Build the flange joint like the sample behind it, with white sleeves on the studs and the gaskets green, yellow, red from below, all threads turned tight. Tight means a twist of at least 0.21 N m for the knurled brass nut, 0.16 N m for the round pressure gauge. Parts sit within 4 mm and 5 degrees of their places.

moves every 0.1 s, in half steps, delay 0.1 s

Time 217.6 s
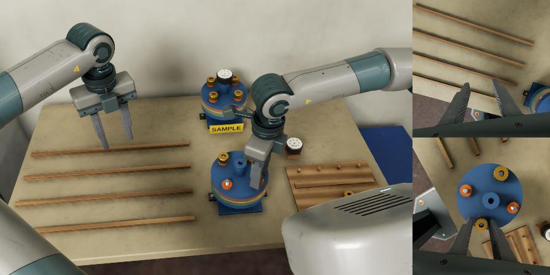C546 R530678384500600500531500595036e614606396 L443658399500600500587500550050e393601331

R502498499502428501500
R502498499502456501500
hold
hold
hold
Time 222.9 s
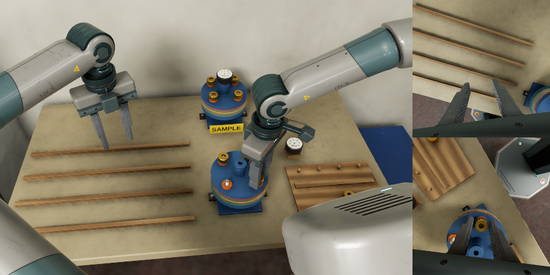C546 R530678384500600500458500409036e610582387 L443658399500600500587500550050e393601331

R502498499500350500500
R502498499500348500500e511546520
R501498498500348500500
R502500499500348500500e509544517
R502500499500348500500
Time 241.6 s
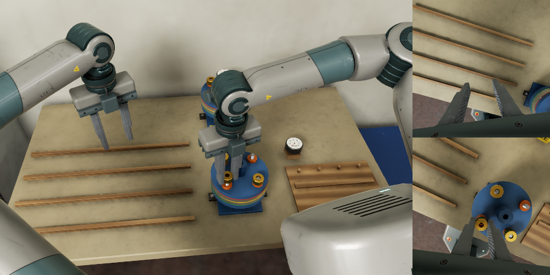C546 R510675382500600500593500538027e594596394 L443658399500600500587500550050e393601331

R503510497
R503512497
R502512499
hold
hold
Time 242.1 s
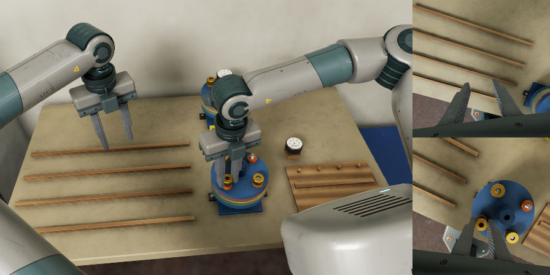C546 R510677382500600500593500538027e594597395 L443658399500600500586500550050e393601331

hold
R502500501500544500500
R502500501500588500500e494476492
R500500500500628500500
R500500500500644500500
R500500500500650500500e489456482
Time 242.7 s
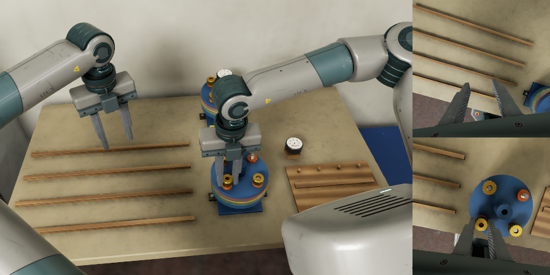C546 R510677382500600500600500496027e593593393 L443658399500600500587500550050e393601331

R502500501500652500500
R502500501500654500500
R502500501500654500500e484452476
R502500501500654500500
R502500501500654500500
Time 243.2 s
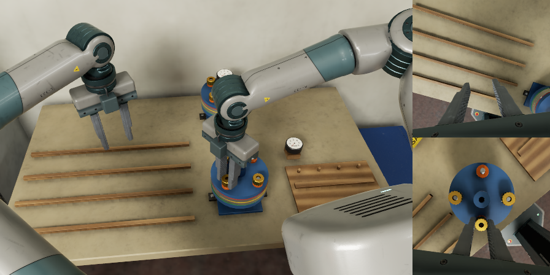C546 R510677382500600500552500415027e591584389 L443658399500600500587500550050e393601331

R502500501500654500500e478448468
R502500501501654498500
R502500501500654500500
R502500501500654500500
R502500501500654500500e467444458
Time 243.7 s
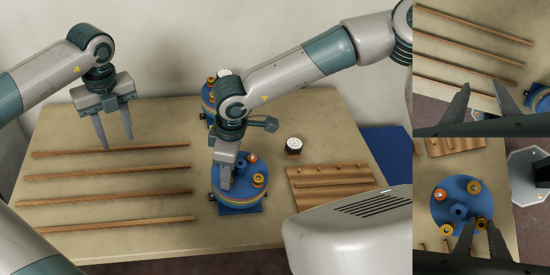C546 R510677382500600500456500410027e587573383 L443658399500600500587500550050e393601331

R504500501500654500500
R504500501500654500500
R504500501500652500500
R504500501500652500500e451444443
R504500499500652500500
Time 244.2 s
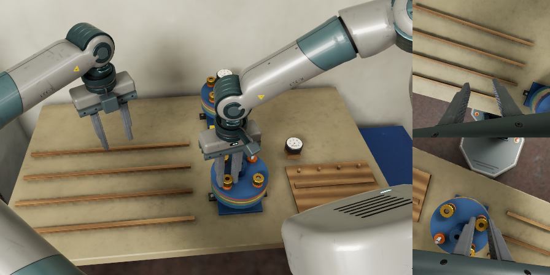C546 R510677382500600500401500489027e581562373 L443658399500600500586500550050e393601331

R502500499500654500500
R502500499501650498500
R502500499501630498500
R502500501501598498510
R502500501501524498509
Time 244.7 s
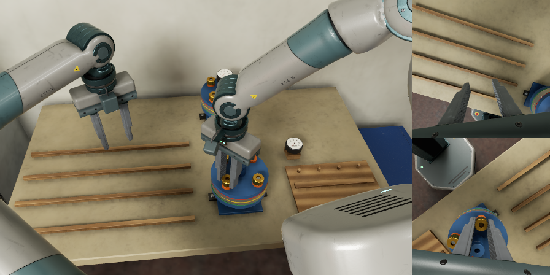C546 R510677382499600500433500574027e571553361 L443658399500600500587500550050e393601331

R504500501501450498500
R502498499500392500500
R504498499500364500500
R503496497500354500500
R502498499502350501500
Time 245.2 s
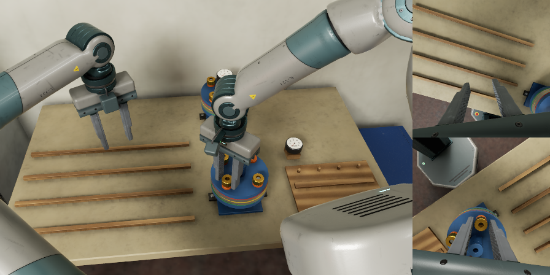C546 R511678382500600500410500543036e577558369 L443658399500600500587500550050e393601331

R501498498501350502500
R502498499499348502500
R502498499500350500500
R504498499500348500500e534564552
R502498499500350500500
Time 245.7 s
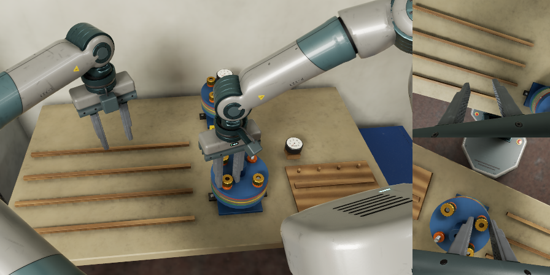C546 R510677382500600500415500448036e586570380 L443658399500600500586500550050e393601331

R502498499500348500500
R501498498500350500500e523562541
R502498499500348500500
R502498499500348500500
R502498499500348500500e516556530
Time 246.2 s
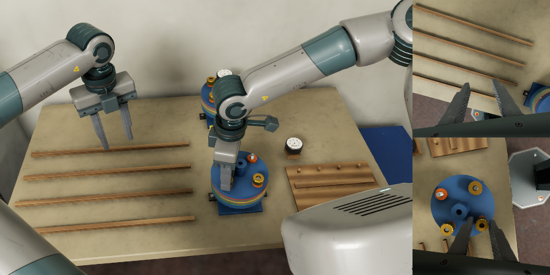C546 R510677382500600500497500400036e590581387 L443658399500600500587500550050e393601331

R502500499500348500500
R501498498500350500500
R501498498500350500500e509552524
R502498499500350500500
R502500499500348500500e509546519
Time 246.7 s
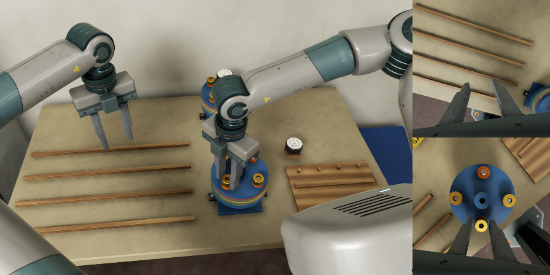C546 R510677382500600500582500443036e593590392 L443658399500600500587500550050e393601331

R503498497500348500500
R503498497500348500500
R502498499500348500500e502544515
R502498499500348500500
R502498499500348500500
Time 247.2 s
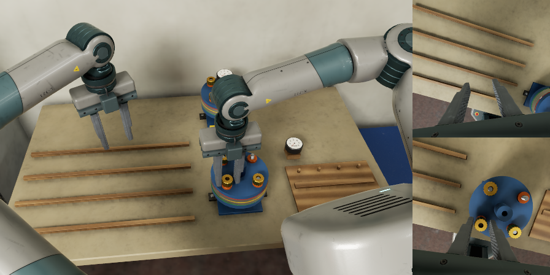C546 R510677382500600500593500538036e594598395 L443658399500600500587500550050e393601331

R502498499500348500500e498540512
R502498499500352500500
R502498499502370501500
R502500499502394501479
R501500496502428501500
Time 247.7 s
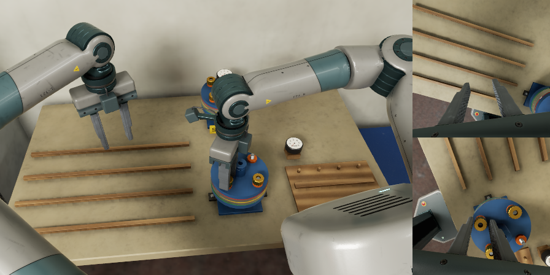C546 R511677383500600500523500597036e594605397 L443658399500600500587500550050e393601331

R501498498500456500500
hold
hold
hold
hold
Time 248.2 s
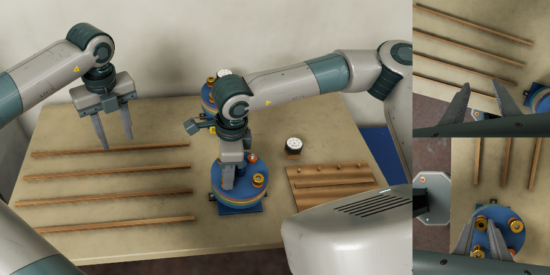C546 R510677382500600500498500600027e594607398 L443658399500600500586500550050e393601331

hold
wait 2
R502500501502546501500e497488497
R502500501502590501500
R502500501502628501500e499466491
R502500501500644500500
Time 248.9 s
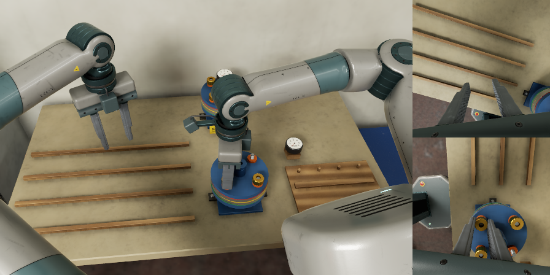C546 R510677382500600500521500598027e594604397 L443658399500600500587500550050e393601331

R502500501500652500500
R504500501500654500500e495462488
R504500501500654500500
R504500501500654500500
R504500501500656500500e493456483
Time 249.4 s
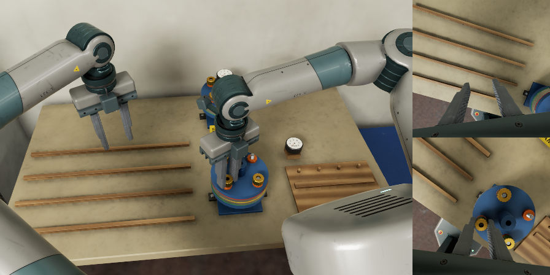C546 R510677382500600500593500538027e594597395 L443658399500600500587500550050e393601331

R504500501500656500500
R504500501500656500500
R504500501500656500500
R504500501500654500500e487454479
R504500501500654500500
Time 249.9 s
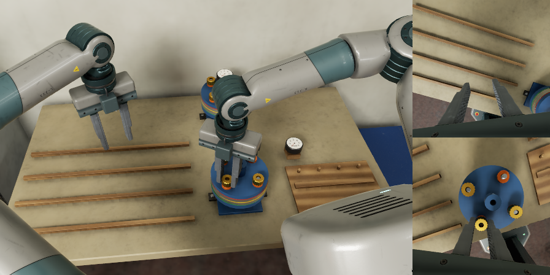C546 R510677382499600500582500443027e593589391 L443658399500600500586500550050e393601331

R504500501500654500500
R504500501500656500500e481450473
R504500501500656500500
R504500501500656500500
R504500501500656500500e475446465
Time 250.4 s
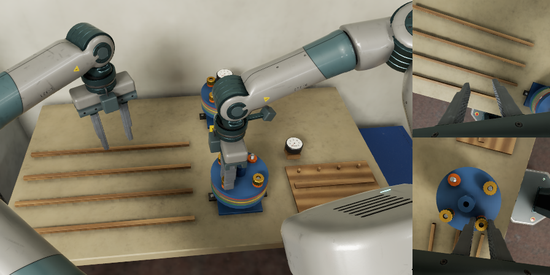C546 R510677382500600500497500400027e590579386 L443658399500600500587500550050e393601331

R504500501500656500500
R504500501500656500500
R504500501500654500500e465442456
R504500499500654500500
R504500499500654500500
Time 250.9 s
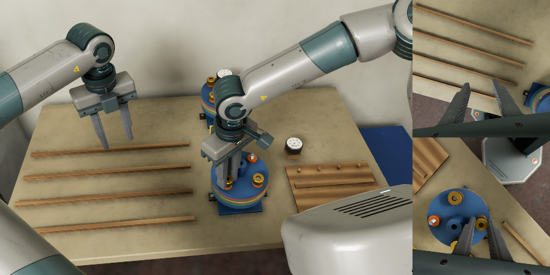C546 R510677382500600500414500449027e585568378 L443658399500600500587500550050e393601331

R504500499500656500500
R504500499500654500500
R504500499500654500500e442446436
R504500501500650500500
R504500501501630498500
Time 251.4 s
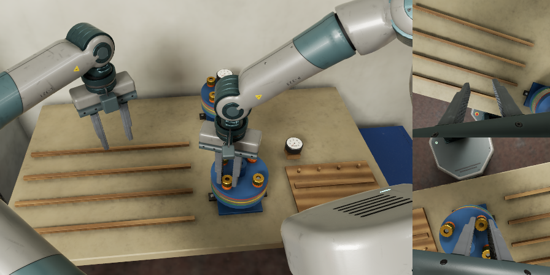C546 R510677382499600500411499545027e576557367 L443658399500600500587500550050e393601331

R504498501501598498510
R504498501501524498509
R502498501500450500500
R502498499500392500500
R502498499500364500500
